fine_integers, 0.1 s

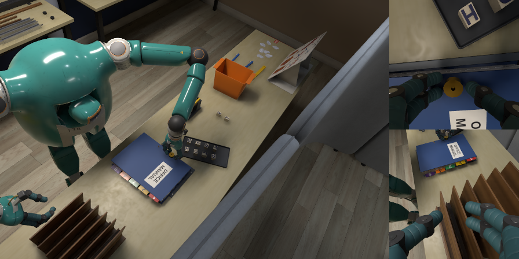R 399 -257 270, 0 68 -73, 100 -5 -4, 29, tips 0 -24 145, 12 23 146, -12 23 146. L 383 285 53, 0 0 -100, 100 8 0, 30, tips 0 24 145, 12 -23 147, -12 -23 146. Base. Camera 870 -216 1152, -38 49 -78, 65 75 15
39873,-25651,27004,-18397,-17176,-6765,2943,0,-2375,14536,1151,2265,14625,-1151,2291,14635,38346,28484,5337,21264,23124,30,2996,0,2382,14506,1152,-2348,14658,-1151,-2300,14629,0,0,0

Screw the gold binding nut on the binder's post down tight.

39883,-25669,26981,-18397,-17172,-6765,2924,0,-2363,14532,1151,2275,14620,-1152,2310,14615,38384,28579,5337,14521,27775,86,2992,0,2317,14497,1151,-2339,14656,-1151,-2330,14623,-3,10,0
